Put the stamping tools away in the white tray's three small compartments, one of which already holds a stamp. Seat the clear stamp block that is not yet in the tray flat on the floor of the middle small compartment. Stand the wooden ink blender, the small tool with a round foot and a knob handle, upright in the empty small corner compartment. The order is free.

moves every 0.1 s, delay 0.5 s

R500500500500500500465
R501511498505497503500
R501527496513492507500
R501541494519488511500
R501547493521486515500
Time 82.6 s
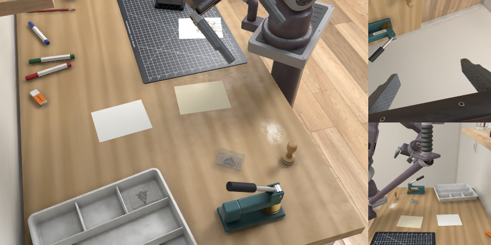C550 R535624404561554442579466551110e541549453

R500550493520485519500
R499551493520483522500
R498551493518482524500
R497550492516481526500
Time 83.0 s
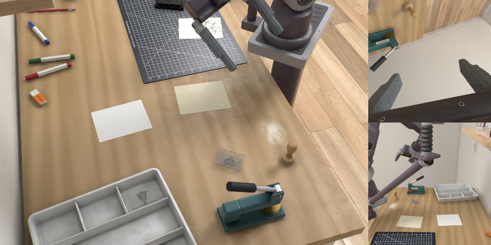C550 R535633402561567457577464553082e539551449

R495550491513479528500
R494551489511477530500
R494551488508476532500
R494549487505475532500
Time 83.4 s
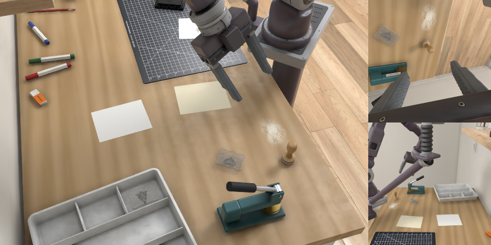C550 R535654399545589492572469562075e540554435

R494544487503475529500
R495538487501477526500
R496525491499484518500
R498511496499492509500
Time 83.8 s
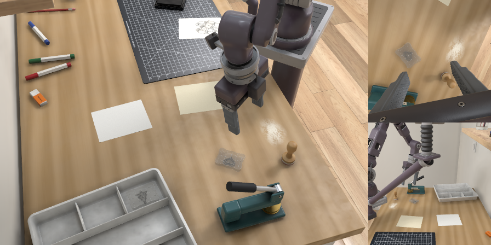C550 R533672396511598514562482576075e546558422

hold
hold
hold
R499502501
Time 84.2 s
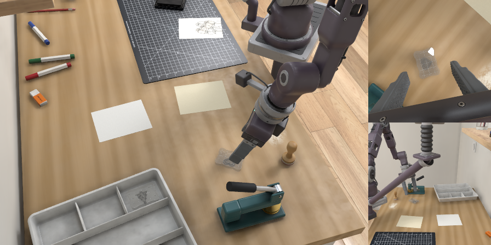C550 R532690390468594514536498593075e577573401

R494513503500501501500
R490525505500502501500
R489529506
R490524505499501500460
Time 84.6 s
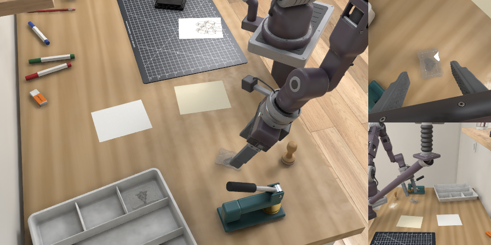C550 R531691390465593513534500594075e580575400

R493515503499500500460
R497507501500500500460
R499502500
R500501500
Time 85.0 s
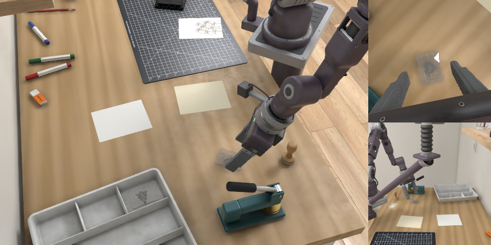C550 R528699391465593514536500593075e580583394

R500500500500500500460
R500500500500500500490
R500500500500500500490
R500500500500500500490
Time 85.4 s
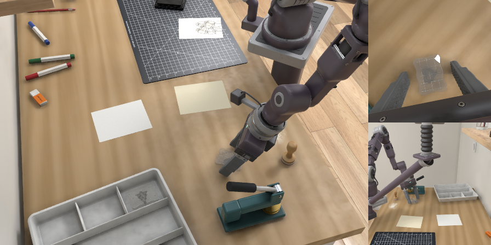C550 R526703392465593513536500593058e580587391

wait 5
R498483499500497500500
R493466496500494500500
R477463488500490500500
R461472480500487500500
R450483475500485500500
R447491473499484501500e455497502
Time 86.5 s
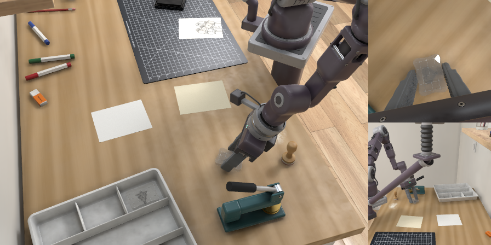C550 R526701392464593513535500594046e580585393

R445496472499483501500e452503501
R445498472499483501500
R444499472500483500500
R445500471500483500500
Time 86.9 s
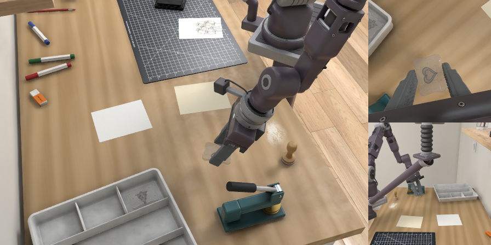C550 R513689385464593507519500598046e567575398

R445500471499483500500
R446501471499483501500
R445504472499483501500
R448507473499483501500
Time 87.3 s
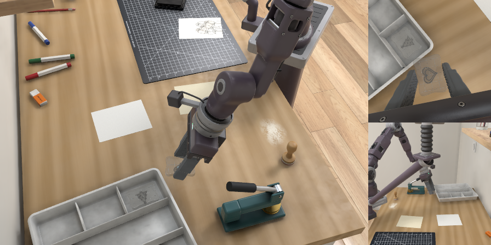C550 R494688376463593500499500600046e552576399

R454509476498485500500
R462511480498488500500
R478508489
R491504495
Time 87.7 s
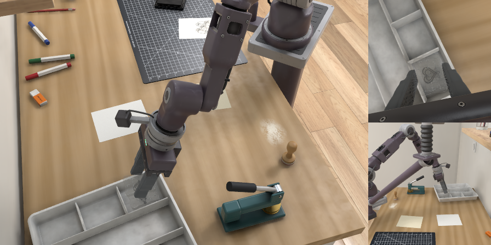C550 R472688364464593492476499597046e529581403

R499501498500499501500
hold
hold
hold
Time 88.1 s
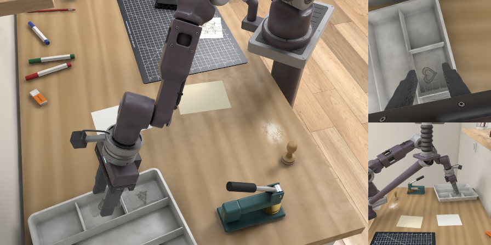C550 R454692356467593484458500591046e509596408

hold
R500501502
R500503503500501499500
R500505503
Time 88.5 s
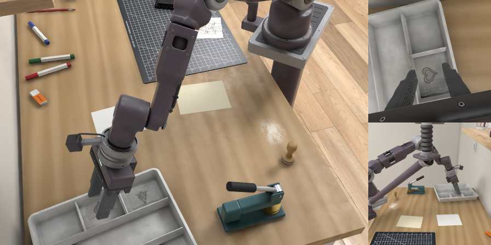C550 R454692355466593484457500590046e510597408

R500506501
R500506500
R500506500
R500506500
R500506500
R500506500
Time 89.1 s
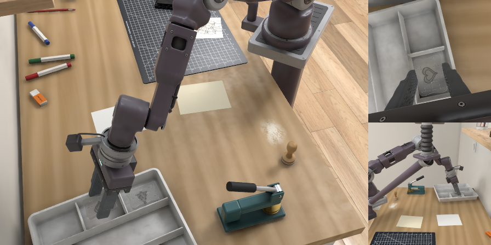C550 R454694356467593484458500591046e509597408

R500506500
R500506500
R500506500
R500506500
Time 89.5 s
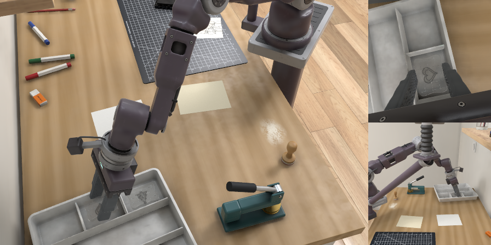C550 R454696356467593484458500591046e509599407

R500506500
R500506500
R501506500
R501506500
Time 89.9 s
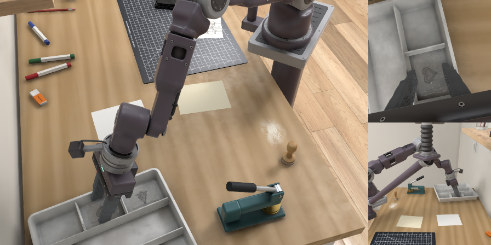C550 R454699356467593484458500591046e509600406

R500500500
hold
hold
hold
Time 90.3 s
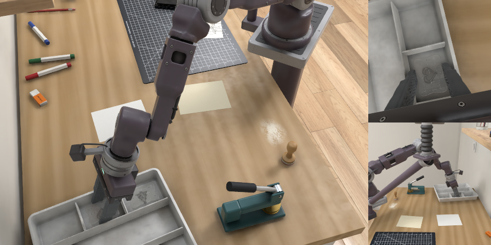C550 R454701356467593484458500591046e509602406

hold
hold
R500500500500500500510
R500500500500500500503
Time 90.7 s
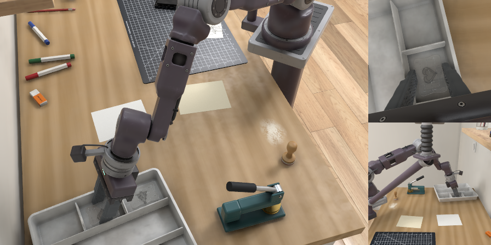C550 R454702356466593484458500591046e509602405

hold
hold
R500500500500500500497
hold
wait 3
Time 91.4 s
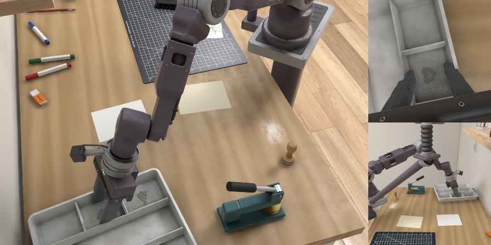C550 R454702356467593484458500591049e509602405

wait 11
R501489500
R501476500500499500500
R506463502500494501500
R513458505500487501500
R529464509499477502500
R544477514499470502500
R554490519499467502500
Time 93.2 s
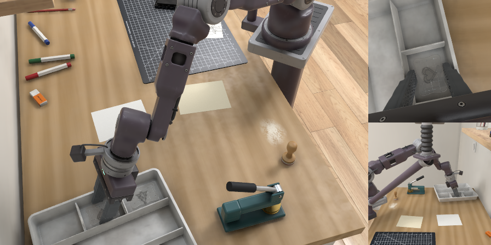C550 R454699356466593484458500591048e509599407

R558497520498466501518
R559501521498466500500
R560501521498466500500
R561502522498466500500
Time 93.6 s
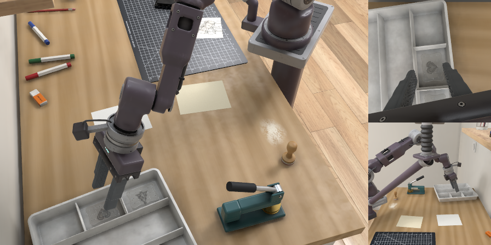C550 R462684359469592476438500579048e515581415

R560502522498466500500
R560502522498466499500
R561501522498465499500e506492508
R561501523498466499500
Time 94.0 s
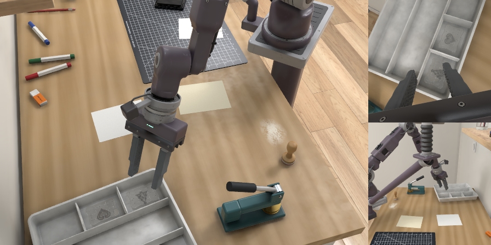C550 R482682366479590462412500548048e525572416

R559501522498467499500
R543501517499475498500e496497508
R526501510500484498500e489498511
R514504506500491499500e474501521
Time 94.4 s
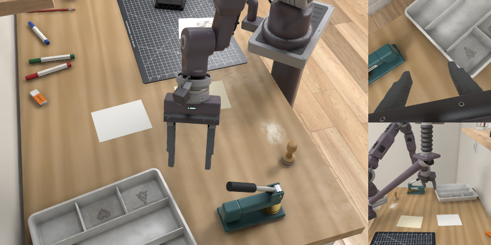C550 R508682376501589454400499497066e532565419

R513503505500493499500e461503535
R514499506499492499500e462504538
R515497506499491499500e473504529
R515498505499492499500e482505518
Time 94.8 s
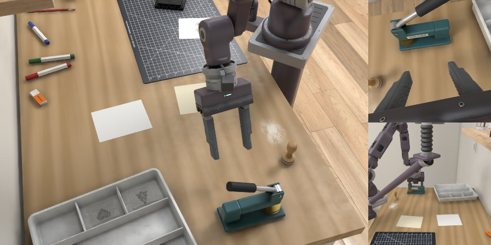C550 R528682383519587455409499459066e532563422

R515500505500492499500e486505511
R520500507500489499500e487506509
R534500514499480499500e486508507
R547500520498473498500e488509501
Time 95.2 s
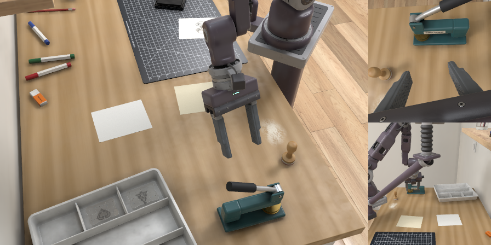C550 R533683386524587457414499449066e519565434

R547500520499473497500e494507495
R536500516499479498500e498505492
R520500509500488499500e499503494
R507500503e499502497
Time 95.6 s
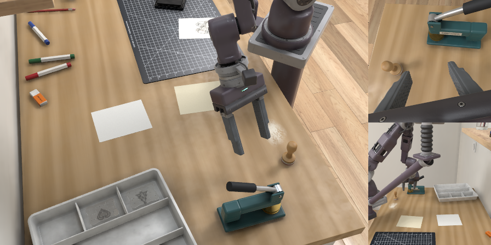C550 R541682388531587461422499438066e514567438

hold
hold
R504509497
R508517494500500499500
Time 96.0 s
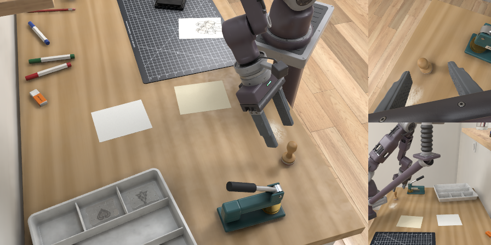C550 R557682396544585471446499416066e514568436

R511523492
R511524492
R510520493
R507515495500500501460
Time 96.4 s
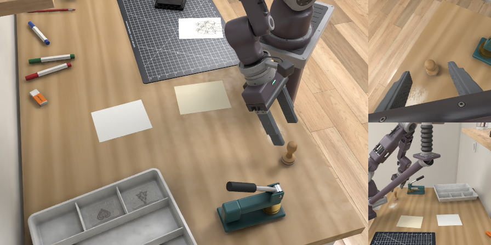C550 R558683396545585472447500415066e513569434

R504509497500500501460
R503505499500500500460
R501502499500500500460
R500501500500500500460
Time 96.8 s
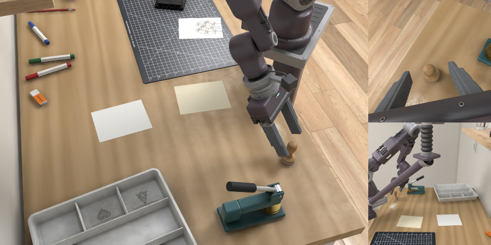C550 R562692393546584472447500415066e512578421

R500500500500500500474
hold
hold
hold
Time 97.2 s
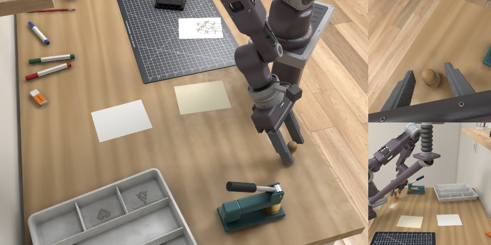C550 R564695392545585472447500415043e513580418

hold
R498483499500503500500
R493467497500507500500
R477464491500513500500
R461472484500518500500
R450482480500521499500
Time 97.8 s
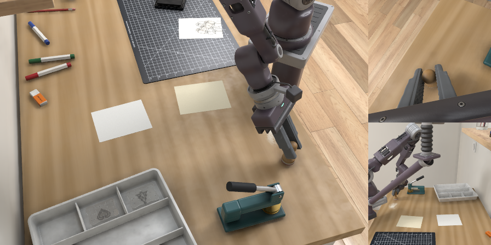C550 R564695391545585472447500415022e513581417

R446490479499522500500
R443495479499523500500
R443498479500523501500
R443500478500523501500
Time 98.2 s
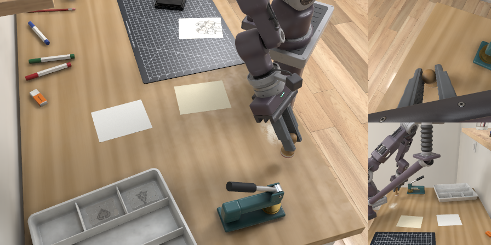C550 R558684389541585467437500422022e515569431

R443500479500523501500
R442500479500523501500
R442499480500523501500
R442499479500523501500
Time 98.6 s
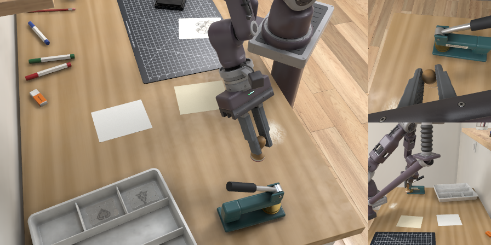C550 R537680381530584456417501445022e511569439

R442500480500523501500
R443500480500523501500
R442500480500523501500
R443499481500523501500
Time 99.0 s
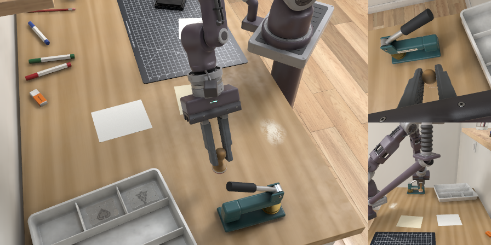C550 R514680372515585449404501473022e510571438

R442499481500523501500
R443499481500522502500
R443500481500522502500
R443500481500523501500e508526463
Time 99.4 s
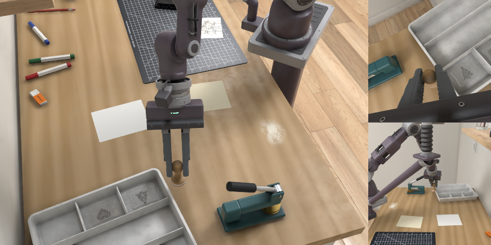C550 R491680364499585447400501504022e510574430

R442500481500523501500
R443501481500523501500
R445503482500522502500
R452506484500519502500
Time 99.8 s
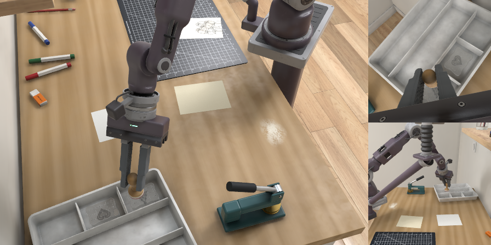C550 R470679358485585450405501531022e511579422

R462508487499516502500
R479506492499509502500
R492502496
hold
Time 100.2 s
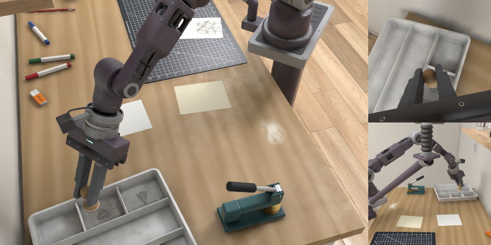C550 R445680350469586459421501562022e512597405

hold
hold
R500509499500501500500
R500517499
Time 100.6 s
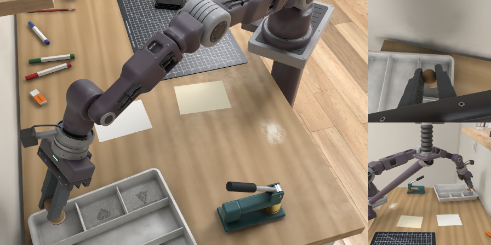C550 R432682346461585465434500575022e509611401

R499523499
R499522499
R499519499
R500514499
R500509500
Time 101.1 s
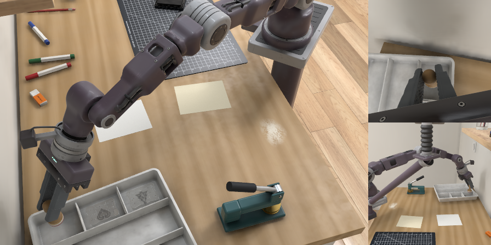C550 R432683345460585465434500575022e509612401

R500505500
R500502500
hold
R500502500500500499500
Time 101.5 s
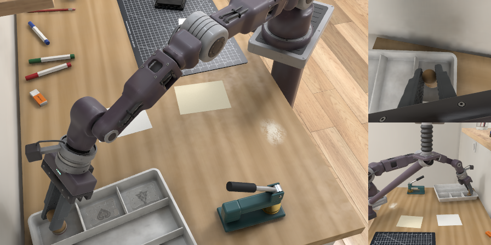C550 R432693345460585465434500575022e509619400

hold
hold
hold
R500500500
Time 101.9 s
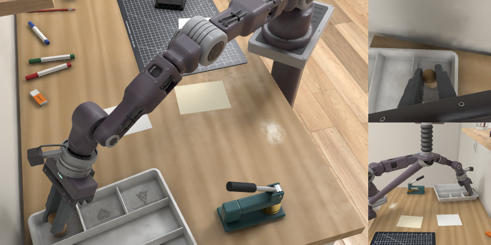C550 R432694345460585465434500575022e509620400

hold
hold
hold
R500500500500500500524
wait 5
